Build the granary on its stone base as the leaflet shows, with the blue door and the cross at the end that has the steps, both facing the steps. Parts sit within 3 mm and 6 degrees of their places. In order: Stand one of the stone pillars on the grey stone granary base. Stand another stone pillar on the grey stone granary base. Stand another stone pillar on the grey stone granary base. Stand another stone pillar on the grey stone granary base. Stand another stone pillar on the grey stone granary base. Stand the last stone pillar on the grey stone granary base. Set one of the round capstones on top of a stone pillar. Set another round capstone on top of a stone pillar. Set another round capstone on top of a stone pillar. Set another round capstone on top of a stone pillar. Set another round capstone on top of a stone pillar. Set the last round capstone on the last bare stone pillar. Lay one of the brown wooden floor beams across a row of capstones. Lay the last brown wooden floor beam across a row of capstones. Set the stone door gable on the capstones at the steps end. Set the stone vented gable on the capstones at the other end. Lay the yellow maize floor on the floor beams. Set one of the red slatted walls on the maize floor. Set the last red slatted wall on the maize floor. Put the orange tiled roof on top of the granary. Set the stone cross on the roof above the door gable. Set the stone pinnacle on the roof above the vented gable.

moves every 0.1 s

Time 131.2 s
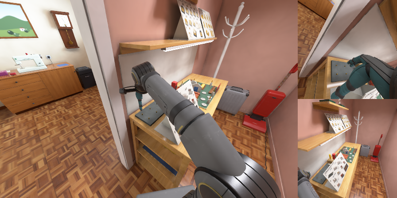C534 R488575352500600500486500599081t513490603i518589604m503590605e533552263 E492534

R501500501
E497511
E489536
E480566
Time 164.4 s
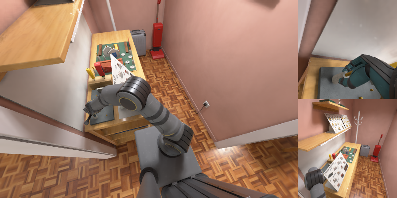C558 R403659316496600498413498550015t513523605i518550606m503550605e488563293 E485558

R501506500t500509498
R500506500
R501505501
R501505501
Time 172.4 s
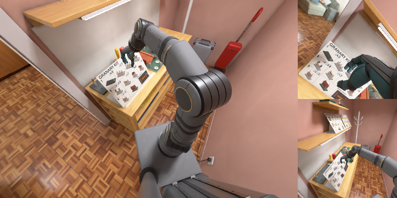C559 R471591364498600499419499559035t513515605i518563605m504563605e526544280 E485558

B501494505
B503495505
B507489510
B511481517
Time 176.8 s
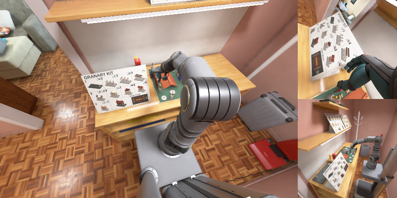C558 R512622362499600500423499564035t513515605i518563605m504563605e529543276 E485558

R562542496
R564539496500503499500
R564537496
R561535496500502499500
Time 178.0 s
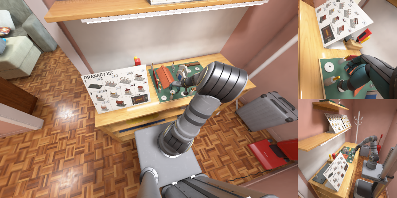C558 R546648359500600500426500567035t513515605i518563605m504563605e544548291 E485558

R500501501
hold
hold
R500500500
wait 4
R499500500
hold
hold
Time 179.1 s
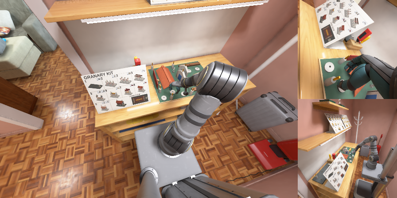C558 R545648359500600500426500567035t513515605i518563605m504563605e544548292 E485558

hold
hold
R500510501
R500522501e513507510
R500533501500501500500e519512515
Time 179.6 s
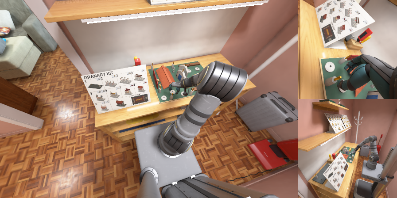C558 R545651359500600500426500567035t513515605i518563605m504563605e546549293 E485558

R500537500
R500535500
R499529500
R500519500
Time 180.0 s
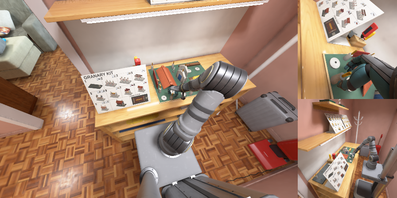C558 R545662359500600500426500567035t513515605i518563605m504563605e552553298 E485558

hold
hold
hold
hold
Rt500507500i500494500m500495500
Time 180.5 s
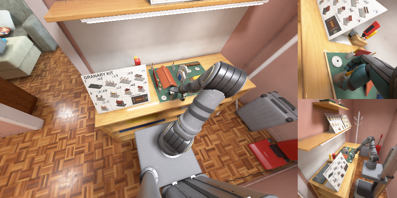C558 R545664359500600500426500567035t513515605i518563605m504563605e553555299 E485558

hold
Rt500507500i500494500m500495500
Rt500506500i500494500m500494500
Rt500505500i500494500m500495500
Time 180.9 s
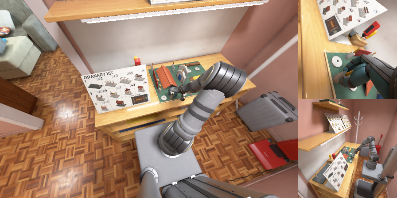C558 R545664359500600500426500567020t513523605i518556606m504556606e553555299 E485558

Rt500505500i500494500m500494500
Rt500501500m500494500
R500500501t500503499i500498499m500499499
Rt500508498i499496499m500499499
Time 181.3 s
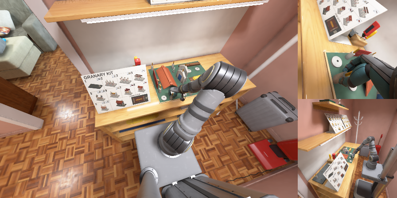C558 R545664359500600500426500567017t513523605i518553606m504553606e553555299 E485558

Rt501513496i499494498m500499498
Rt501514496i499492498m500497499
Rm500496498
R500494500
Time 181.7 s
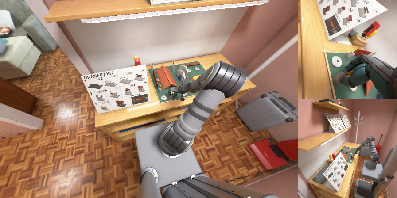C558 R545664359500600500426500567015t513526605i518553606m504554605e553555299 E485558

R500484500i500492497
R495471501500499500500
R486459501500497500500
R474452502500494500500
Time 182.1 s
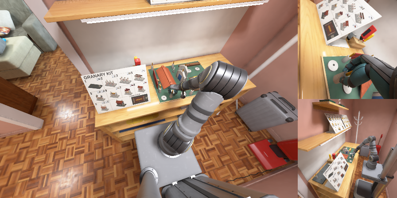C558 R544657359500600500426500567014t513526605i518552605m504553605e549551296 E485558

R464449502500492500500
R456449503500491500500
R452449503500490500500
R450450503499489500500
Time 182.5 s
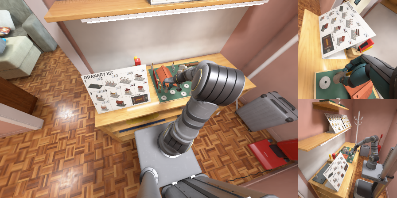C558 R530639360501600501419500559014t512526605i518552605m504553605e539546287 E485558

R449451503499488500500
R449451503499488500500
R449451503500487501500
R449451503500487501500
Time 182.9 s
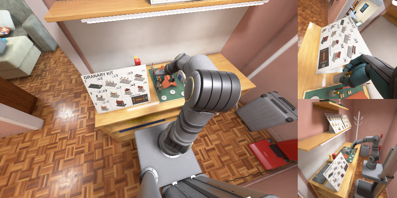C558 R513623361501600500412501547014t512526605i518552605m504553605e532544281 E485558

R449452503500487501500
R449451504500487500500
R448451504500488500500
R449451504500488500500
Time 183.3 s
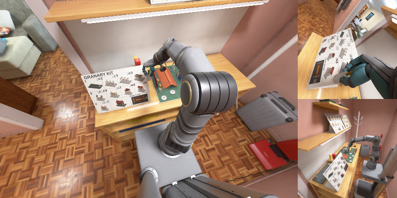C558 R499610362501600500407501536014t512526605i518552605m504553605e530544280 E485558

R449452503500489501500
R450452503500489501500
R450452503500490501500
R454455503500491501500
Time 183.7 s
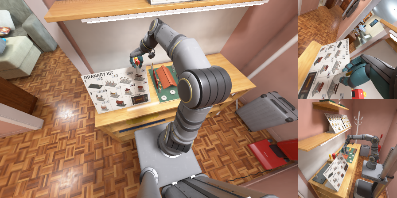C558 R481593363501600500403501523014t512526605i518552605m504553605e529544284 E485558

R459460503500493500500
R469470503500495500500
hold
R492492501
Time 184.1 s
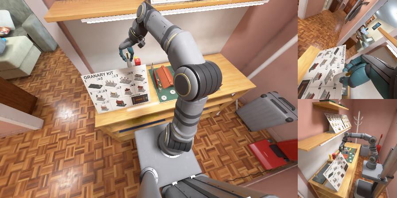C559 R471584363501600500402501517014t512526605i518552605m504553605e529546291 E485558

hold
hold
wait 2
B499501499
B497506496
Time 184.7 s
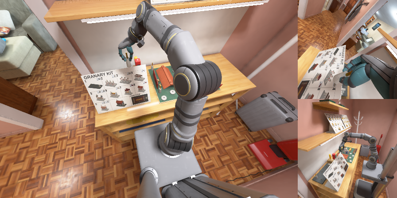C558 R471583363501600500401501517014t512526605i518552605m504553605e528546291 E485558

B495513491
B492521486
Rt502512497i499493498m500496499 B489528482
B486534478
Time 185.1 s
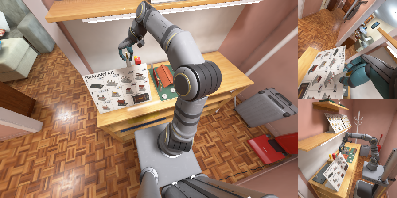C559 R471583363500600500401500517014t513526605i518552605m503553605e528546291 E485558

B483540473
B481546469
B480552465
B478557462
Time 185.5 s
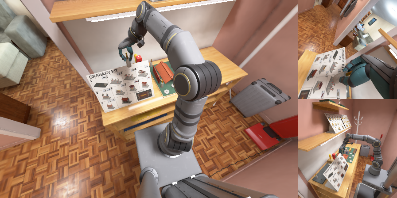C558 R471583363500600500401500517014t513526605i518552605m503553605e528546291 E485558

B476561460
B475564458
B475566455
B474568454
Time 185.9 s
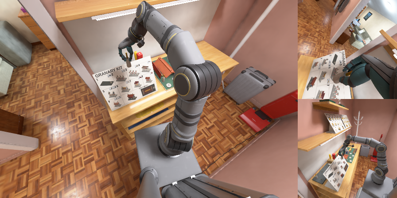C558 R471583363501600500401500517014t513526605i518552605m503553605e528546291 E485558

B473570454
B473570453
B473570453
B474569454
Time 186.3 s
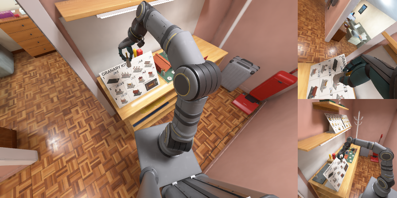C558 R471583363501600500401501517014t513526605i518552605m503553605e528546291 E485558

B475567456
B476563458
B476560460
B478556462
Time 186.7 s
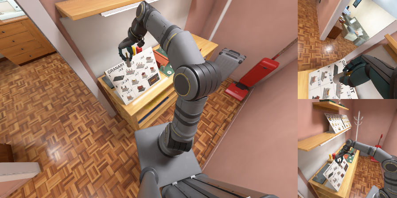C558 R471583363501600500401501517014t513526605i518552605m503553605e529546291 E485558

B480551466
R501500502 B482546469
B484540473
B486534477
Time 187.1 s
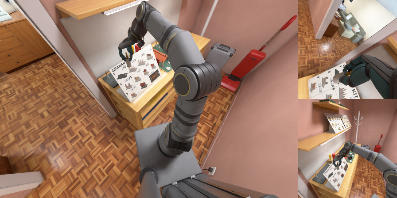C558 R471583363501600500401501517014t513526605i518552605m503553605e529546291 E485558

B488527482
B491520487
B495513492
B498506496
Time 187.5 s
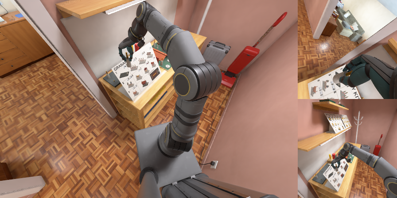C558 R471583364501600500401501517014t513526605i518552605m503553605e529546292 E485558

B500505494
B501511487
B502520477
B503529467
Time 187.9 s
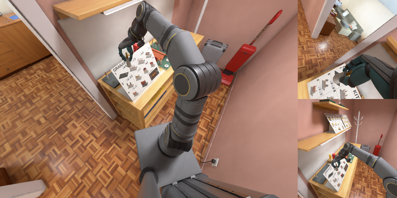C559 R471583363500600500401500517014t513526605i518552605m503553605e528546291 E485558

B505538457
B506546448
B507553440
B508559433
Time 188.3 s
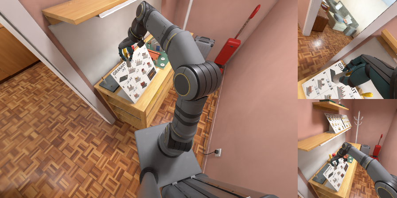C558 R471583363500600500401500517014t513526605i518552605m503553605e528546291 E485558

B509563428
Rt500511496 B510567424
B510570420
B511572418
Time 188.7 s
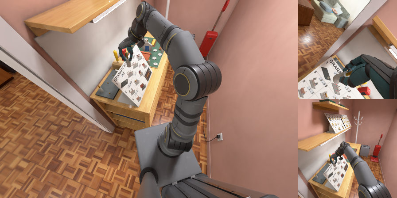C558 R471583363501600500401500517014t513526604i518552605m503553605e528546291 E485558

B511572418
B511571419
B510569421
B509566425
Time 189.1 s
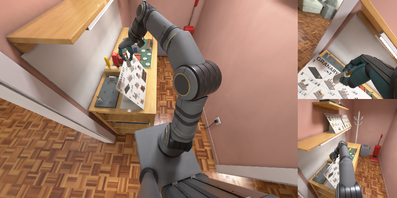C558 R471583364501600500401501517014t512526604i518552605m503554605e529546291 E485558

B509561430
B508556436
B507550443
B505542452
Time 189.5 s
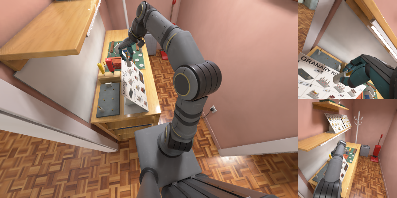C558 R471583363501600500401501517014t512526604i518552605m503554605e527546291 E485558

B504534461
B502525471
B501517481
hold
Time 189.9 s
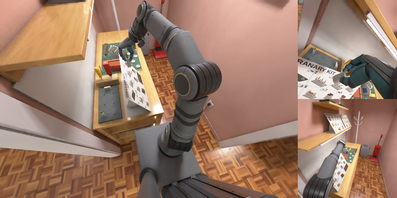C558 R471583364501600500401501517014t512526604i518552605m503554605e529546291 E485558

hold
hold
hold
hold
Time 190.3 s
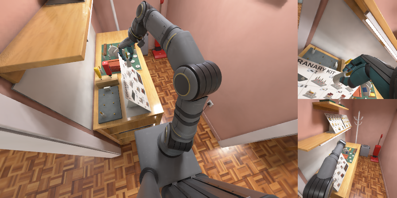C558 R471583363501600500401501517014t512526604i518552605m503554605e528546291 E485558

R486503501500502500500
R472508502500504500500
R454515502500506500500
R444522502500509500500
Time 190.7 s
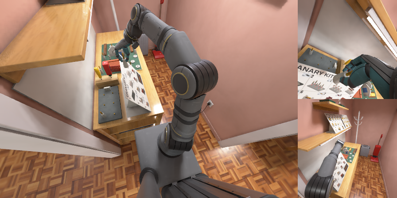C558 R464585364501600500402501520014t512526604i518552605m503554605e527547293 E485558

R440530502500511500500
R439537502501512501500
R442543502501513501500t502511497i499492497m501495498
R445547502501514501500
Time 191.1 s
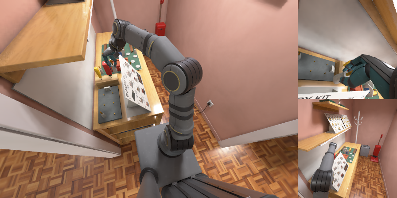C558 R445596364501600500405501532014t512526604i518552605m503554605e521550299 E485558

R448551502500515501500
R450553501500515501500
R451555501501515501500
R452555501501515500500
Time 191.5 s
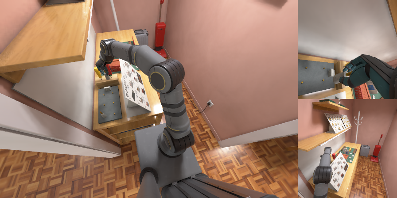C558 R431610365501600499411501545014t513526604i518552605m504553605e511556304 E485558

R453556501501515500500
R455557501501514500500
R458559501501513501500
R462560501501512501500
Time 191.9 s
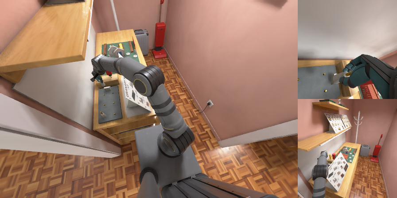C558 R416628365501600499419501559014t513526604i518552605m504553605e498565307 E485558

R469560501501511501500
R477557501501510500500
R486548501501507500500
R494539501501505500500
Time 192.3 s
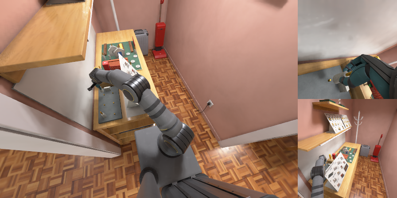C558 R406647365501600499427501568014t513526604i518552605m504553605e487576307 E485558

R498527501
R500518501
R501510501
hold
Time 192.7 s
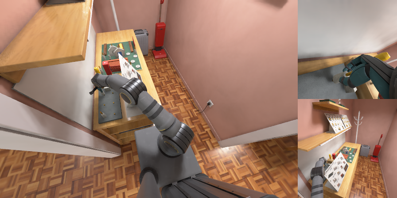C558 R405656366501600500429501570014t513526604i518552605m504553605e484579307 E485558

R501502500
hold
hold
hold
